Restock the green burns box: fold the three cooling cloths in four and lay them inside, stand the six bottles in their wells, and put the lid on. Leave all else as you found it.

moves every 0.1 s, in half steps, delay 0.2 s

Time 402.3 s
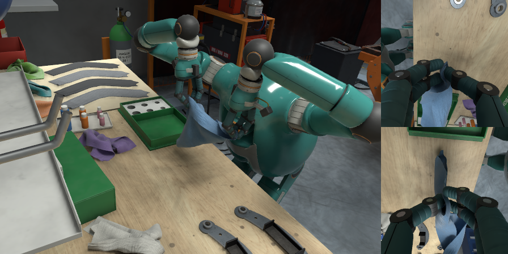C531 R507616478508599490579499561000t500494643i512506645m488507645e467586544 L538616436492599511421500439000t500505643i512491646m488491645e609584404

R467550477 L469550476
R465550474 L466548476
R465548474 L465548474e482510496
R465546474 L464548473
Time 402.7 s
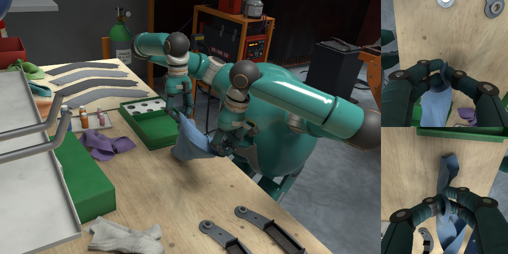C531 R501626473508599490579499561000t500494643i512506645m488507645e465591543 L532626432492599511421500439000t500505643i512491646m488491645e606587403

R462546474 L462546471
R460546471498500501500 L461546469
R458544469 L461544469
R458542469 L460542471
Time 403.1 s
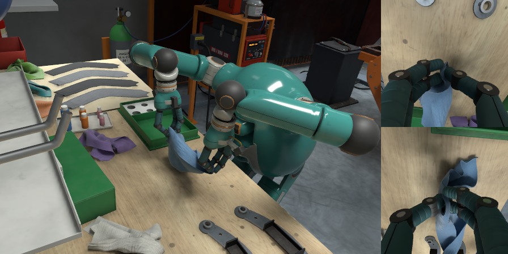C531 R493637467509599490580499561000t500494643i512506645m488507645e463597541 L524637426492599512421500439000t500505643i512491646m488491645e601590402

R457540470 L458542469
R454542467 L454540467
R454538467 L454538467
R457534467 L458534469
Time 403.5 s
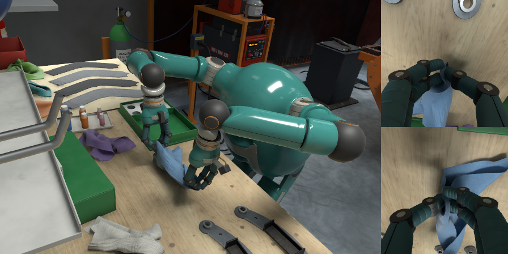C531 R484646460509599490579499561000t500494643i512506645m488507645e463603538 L515646419492599512421500439000t500505643i512491646m488491645e594594401

R461528472 L462530471
R470522478 L470522478e476506506
R478514484 L479514483
R489506493 L488504491
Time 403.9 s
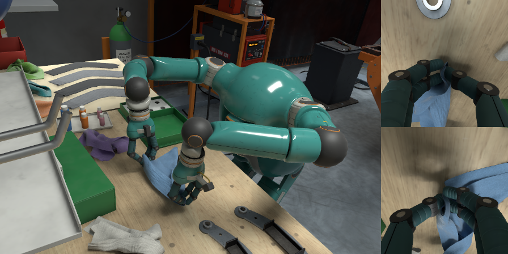C531 R475654453509599490579499561000t500494643i512506645m488507645e465608533 L506654412492599512421501439000t500505643i512491646m488491645e585599402

hold
R500500500 L501500502498500501500
hold
hold
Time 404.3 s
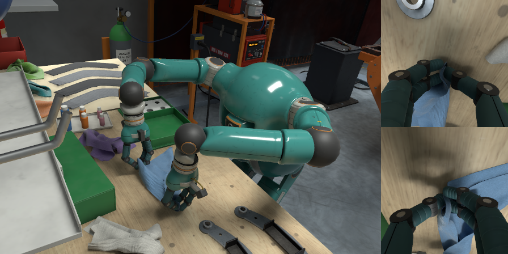C531 R472656451509599490580499561000t500494643i512506645m488507645e465609531 L503656409491599512421500439000t500505643i512491646m488491645e583599402

hold
R500502500t500503499i500498499m500497499
Rt500496501i500504501m500503501
R500504500t500491502i500508502m500506501
Rt500487502i500511502m500510501
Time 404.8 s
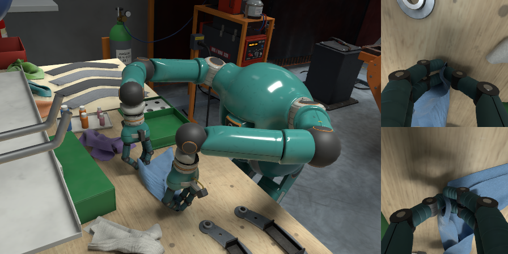C531 R472656451508599489580500561000t500494643i512506645m488507645e465609531 L503656409491599511421500439000t500505643i512491646m488491645e583599402

R500504500t500493502i500506501m500506501
R502504499t500492500i500508500m500508500
Rt500496500i500504500m500504500
R500502500t500493500i500507500m500507500
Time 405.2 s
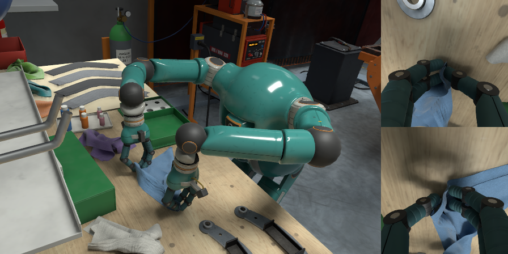C531 R472656451508599489580500561014t500484645i512515647m488515646e465609531 L503656409491599511421500439000t500505643i512491646m488491645e583599402

R500504500t500497500i500504500m500504500
Rt500494500i500507500m500507500
R500502500
R500502500
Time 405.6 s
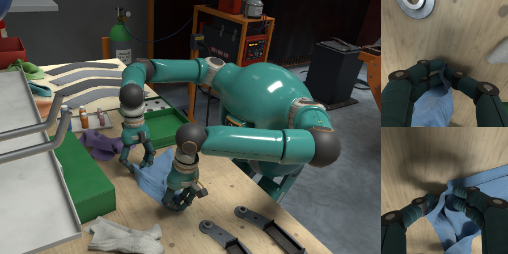C531 R472657451508599489580500561026t500478646i512521647m488521646e465610531 L503656409491599511421500439000t500505643i512491646m488491645e583599402

hold
hold
hold
R498490501t500498500i500502500m500502500
R498478504t500496500i500504500m500504500
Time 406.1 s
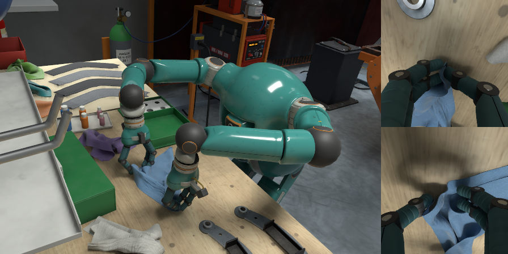C531 R472658451508599489580500561035t500474645i512526647m488526646e465610531 L503656409491599511421500439000t500505643i512491646m488491645e583599402

R499466506t500495500i500505500m500505500
R499458508
R499450511502500503500t500495500i500505500m500505500
R501446514505500504500
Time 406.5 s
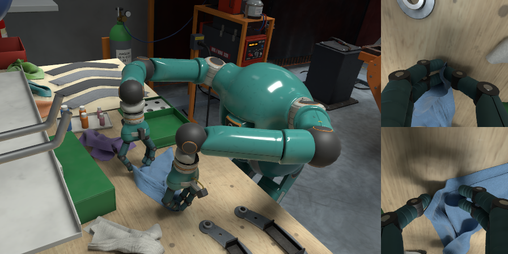C531 R472652452508599489580500561043t500470646i512529647m488529647e465607532 L503656409491599511421500439000t500505643i512491646m488491645e583599402

R505448519506500505500t500495500i500505500m500505500
R506450521509500508500
R507454522511500507500t500496500i500504500m500504500
R507460522509500505500t500496500i500504500m500503500
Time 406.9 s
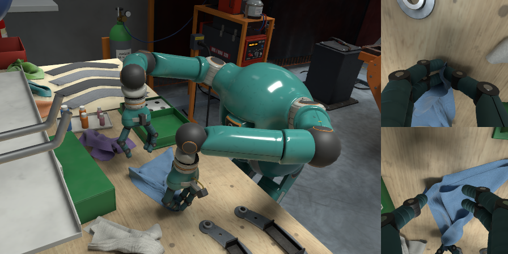C531 R472642455506600492580500561050t500466646i512533647m488533647e466601533 L503656409491599511421500439000t500505643i512491646m488491645e583599402

R508468519506500505500t500497500i500503500
R505478514505500504500
R503490508504500502500m500501500
R501498502
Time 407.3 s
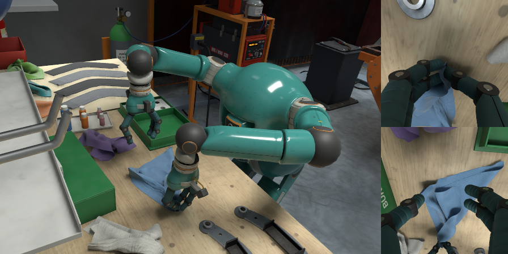C531 R473633460501600498579501561059t500461645i512537647m488537647e468595533 L503656409491599511421500439000t500505643i512491646m488491645e583599402

hold
hold
R498504494500498500500t500503500i500498500m500498500
R495510486500496500500t500506499i500495499m500495499
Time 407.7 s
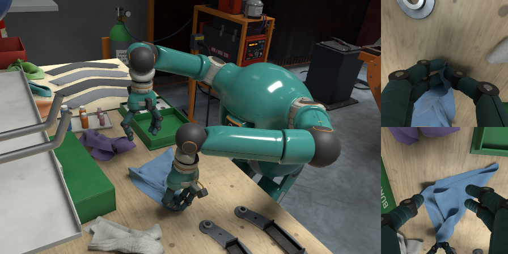C531 R474632461500600500579500561060t500461645i512538647m488538646e468594533 L503656409491599511421500439000t500505643i512491646m488491645e583599402

R491518479500494500500t500501500i500499500m500499500
R489522473500490500500t500505500i500496500m500496500
R488524469500488500500t500503500
R487526464500488500500t500505500i500495500m500495500
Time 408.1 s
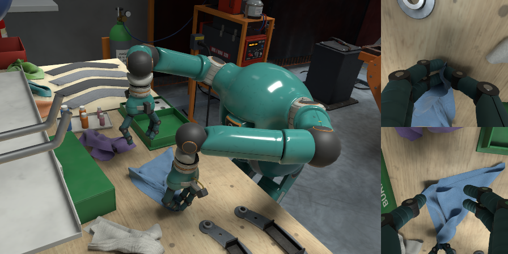C531 R472635458500600500577500564054t500464645i512535646m488535646e469596530 L503656409491599511421500439000t500505643i512491646m488491645e583599402

R486528463500488500500t500505500i500495500m500495500
R487528464498488501500t500505500i500495500m500495500
R487526467500490503500t500505500i500495500m500496500
R490522470500490503500t500505500i500495500m500495500
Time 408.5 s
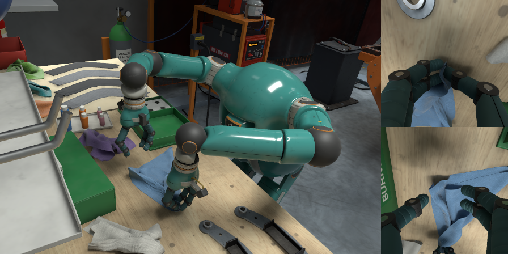C531 R469641449500600500570499571042t500470645i512530647m488530646e474600521 L503656409491599511421500439000t500505643i512491646m488491645e583599402

R492516476500492500500t500504500i500495500m500496500
R493512485500494500500t500504500i500495500m500496500
R497508492t500501500i500499500m500499500
Rt500505499i500497499m500497499
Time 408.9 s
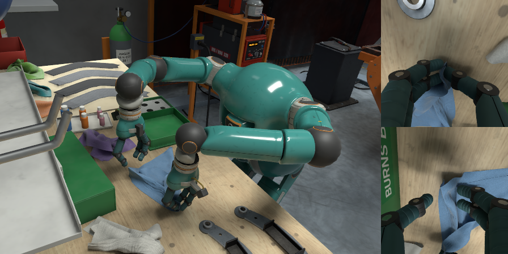C531 R468645444500600501566499575033t500475645i512525647m488525646e478601517 L503656409491599511421500439000t500505643i512491646m488491645e583599402

Rt500501500i500498500m500498500
Rt500503499i500497499
Rt500507498i500493499m500494499
R502504499t500499501i500500501m500499501
R500512497i500501501
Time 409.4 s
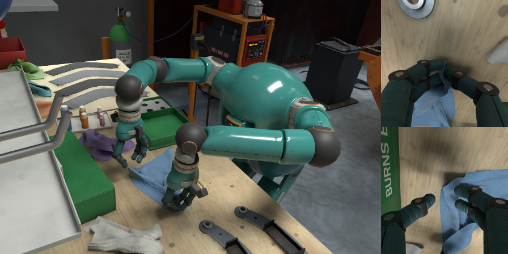C531 R467646443500600501565500576026t500479645i512522646m488523646e478602516 L503656409491599511421500439000t500505643i512491646m488491645e583599402

R500520497i500503501m500502501
R502524496
R502528496t500499500
R502532496499500498500
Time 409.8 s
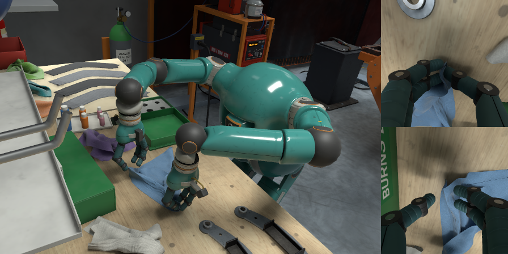C531 R468649443500600500565500576026t500478646i512521647m488522647e478603515 L503656409491599511421500439000t500505643i512491646m488491645e583599402

R502530496
R502526496
R502520496498500501500
R502514499
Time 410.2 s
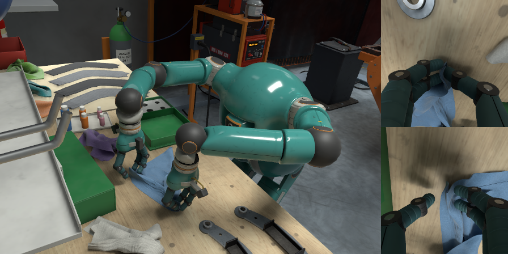C531 R468655442501600500565500576027t500477646i512522647m488522647e477607515 L503656409491599511421500439000t500505643i512491646m488491645e583599402

R500508500
hold
hold
hold
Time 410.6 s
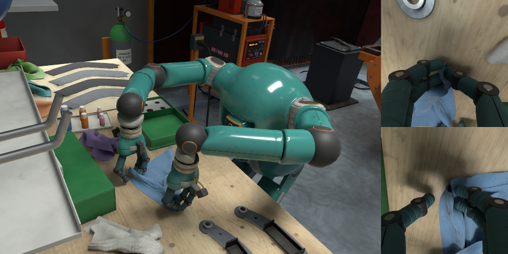C531 R468658441500600499566501576027t500477646i512522647m488522647e477608516 L503656409491599511421500439000t500505643i512491646m488491645e583599402

Rt500502499i500498499m500498499
Rt500506499i500496499m500495499
Rt500502500i500498500m500498500
Rt500505499i500496499m500496499
Rt500499501i500501501m500501501
Ri500500501
Rt500499500i500501500m500501500
Rt500505499i500496499m500496499
Rt500502499i500498499m500498499
Rt500505498i500496499m500496499
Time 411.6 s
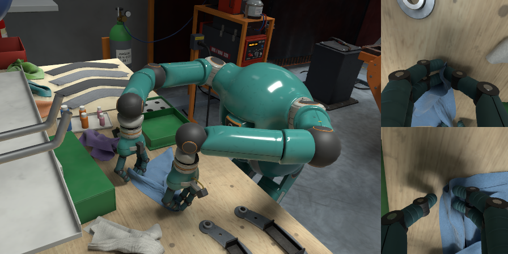C531 R468658441500600499565501576022t500480646i512519647m488519647e477608516 L503656409491599511421500439000t500505643i512491646m488491645e583599402

Rt500508497i500494498m500494498
Rt500500501i500500501m500500501
Rt500501500i500499500m500499500
Rt500496502i500503501m500503501
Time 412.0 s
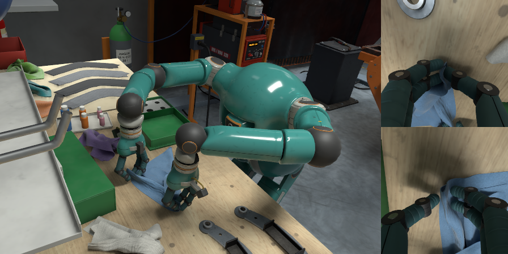C531 R468658441500600499565501576010t500487643i512514645m488514645e477608516 L503656409491599511421500439000t500505643i512491646m488491645e583599402

Rt500502500i500498500m500498500
Rt500506498i500495499m500495499
Rt500499500i500501500m500501500
Rt500502500i500498500m500498500
Rt500496502i500502501m500502501
Rt500502500i500498500m500498500
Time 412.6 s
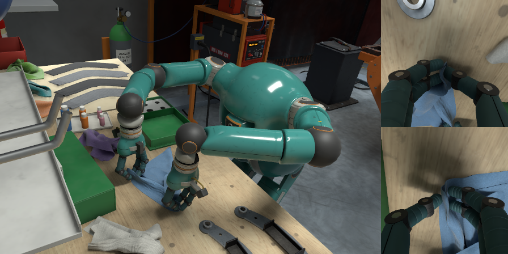C531 R468658441500600499565501576008t500488644i512513645m488513646e477608516 L503656409491599511421500439000t500505643i512491646m488491645e583599402

Rt500506498i500495499m500495499
Rt500509497i500493498m500493498
Rt500499502i500499501m500499501
Rt500498502i500501501m500501501
Rt500502500i500498500m500498500
Rt500508497i500493498m500493498
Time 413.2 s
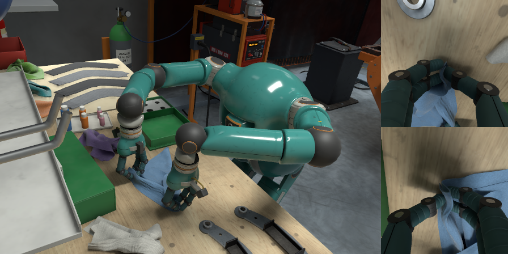C531 R468658441500600499565501576000t500493643i512509645m488509645e477608516 L503656409491599511421500439000t500505643i512491646m488491645e583599402

Rt500509496i500493497m500493497
Ri500493498m500493498
Rt500507497i500494498
hold
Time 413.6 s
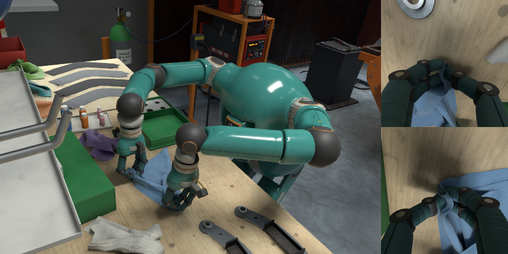C531 R468658441500600499565501576000t500494644i512508645m488508645e477608516 L503656409491599511421500439000t500505643i512491646m488491645e583599402

hold
Ri500494498
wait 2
R500488503499502498500m500494498 L500488497
R501474507498504497500 L500476497
R501458512495506496500t500508497 L502462499503500500500
R504446515494508495500 L504452499
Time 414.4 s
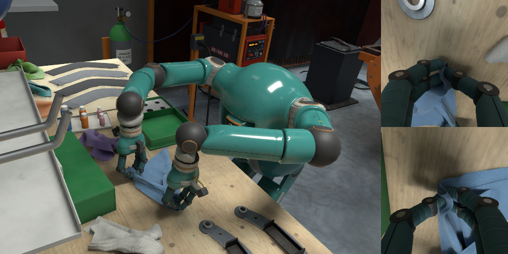C531 R468656442501600499566500575000t500493644i512507646m488507646e476608516 L503654409491599511421499439000t500505643i512491646m488491645e583599402

R505436516492508493500i500494497m500494497 L506444498
R508432519491510492500i500493497m500493497 L506440498501502502500
R509432521493510491500t500508496 L506436501
R512434519492510493500 L506438501503500500500
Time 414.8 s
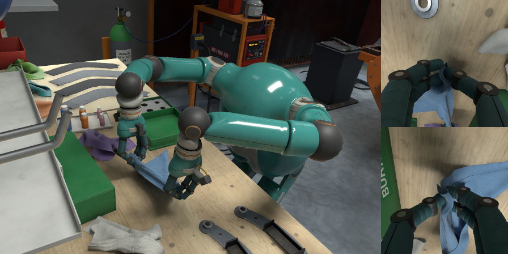C531 R470642445506600492571502570000t500494644i512507646m488508646e473601523 L504641409490599513420500440000t500505643i512491646m488491645e584594404

R516434518492508496500 L508438504502500503500
R519436521493504501500 L511440507499500506500
R522434521493504501500 L515438509498498507500
R524436522493504501500 L519438511501498507500
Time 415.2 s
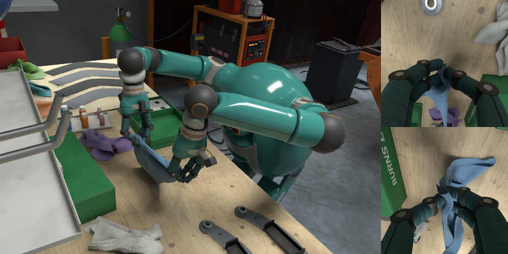C531 R473627450508599486575504566000t500494644i512507646m488508646e471595528 L506628410487598514420498440000t500505643i512491646m488491645e585590405

R527438522493504501500 L523438513501500507500e526474505
R528438524493504501500 L526438518499500508500e529472505
R530438525493504501500 L529438521499500508500
R532440528493504501500e504464528 L531440524501500507500
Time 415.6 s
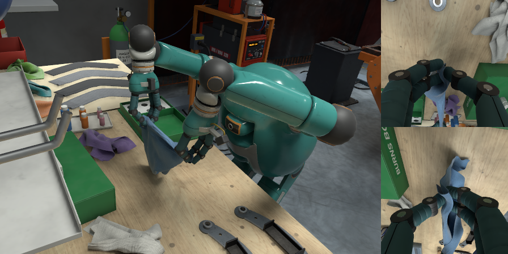C531 R478615454506598480577508564000t500494644i512507646m488508646e470590532 L510615413482597513421494439000t500505643i512491646m488491645e589586406

R534442527493504501500 L534440524499498506500
R535440529493504501500 L537440525499500506500
R535446529493504501500 L537444525501500507500
R532454525494504499500 L533452523499500506500
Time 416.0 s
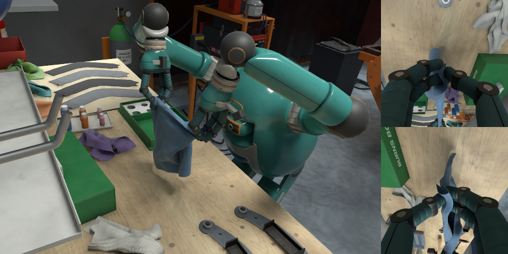C531 R485602459505597474578512561000t500494644i512507646m488508646e471583538 L516602418476596512422489439000t500505643i512491646m488491645e595581407

R525464519494502499500 L526464518500500503500
R518474514 L518474514501500502500
R509488508 L511488507501500502500
hold
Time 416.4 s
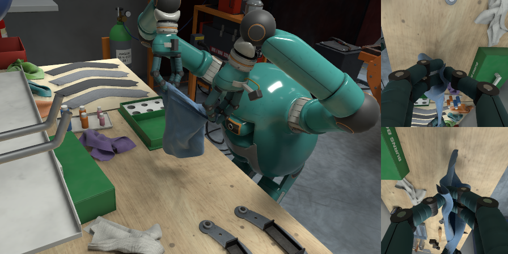C531 R492592465504595469580515558000t500494644i512507646m488508646e472578543 L523593423473595512422485439000t500505643i512491646m488491645e600578408

R499500498500502500500 L499500498
hold
R500500500500500500500
hold
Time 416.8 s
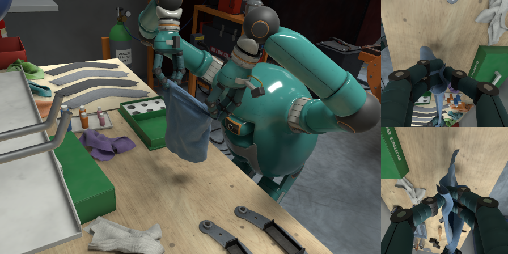C531 R492592465504595469580515558000t500494644i512507646m488508646e472577543 L524591423472595512422485439000t500505643i512491646m488491645e601578408

hold
hold
hold
hold
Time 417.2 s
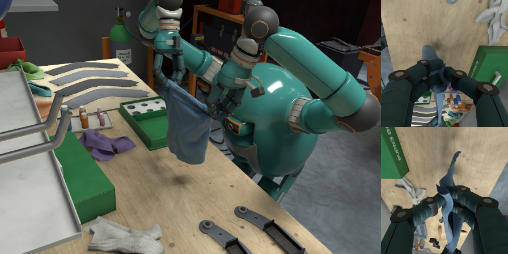C531 R492592465504595469580515558000t500494644i512507646m488508646e472577543 L524592423472595512422485439000t500505643i512491646m488491645e601578408

L501500502494502502500
R501500502498500501500 L501500502489506506500
R501500502498500504500 L504498502485508509500
R501500502498500504500 L504500502480510510500
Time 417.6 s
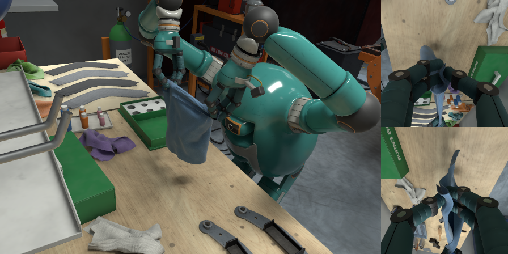C531 R492592465504595469580515558000t500494644i512507646m488508646e472577543 L524592423471595510422483440000t500505643i512491646m488491645e601578408

R501500502498500504500 L504500502476512511500e521496501
R502500503498502504500 L502500503474514512500
R502500503498502507500 L505500504473514514500
L504502502473514514500
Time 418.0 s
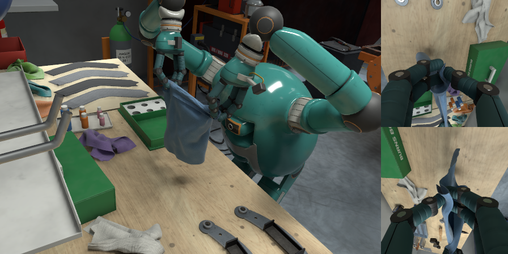C531 R493592465501595468580519558000t500494644i512507646m488508646e472577544 L524592424464593497419467451000t500506643i512491646m488492645e605578408

R501498502498500504500 L504502502473514514500m500506498
R501498504496500505500 L504502502473514514500
R501500504496502505500 L504500502473514514500
R502500503499502506500 L505500504471514512500
